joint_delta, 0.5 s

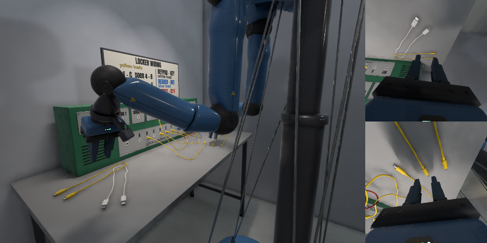R joints 35 -4 98 20 -107 -120, 357 -320 861, 1 39 -92, -100 3 0, 29. L joints 55 -6 122 25 -102 -56, 354 448 988, 46 -7 -88, 15 99 0, 29. Torso joints 780. Base. Camera -111 686 1157, 57 -80 -17, -82 -58 -2

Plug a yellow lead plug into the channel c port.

R502508422499563475500 B500500500
